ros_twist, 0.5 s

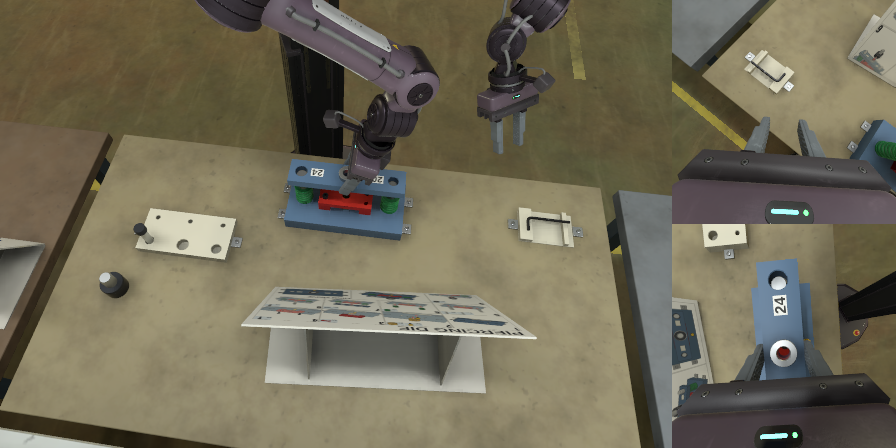R 402 -59 132, -15 -31 -94, -91 42 1, 54. L 435 281 153, 50 7 -86, 15 -99 0, 40. Base. Camera 888 -227 902, -45 13 -89, 29 96 -1

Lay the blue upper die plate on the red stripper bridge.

right_twist: {linear: {x: 0.001, y: 0.001, z: -0.055}, angular: {x: 0.00, y: 0.00, z: 0.00}}
right_gripper: {position: 0.044}
left_twist: {linear: {x: 0.000, y: 0.000, z: 0.000}, angular: {x: 0.00, y: 0.00, z: 0.00}}
left_gripper: {position: 0.040}
cmd_vel: {linear: {x: 0.000, y: 0.000}, angular: {z: 0.000}}
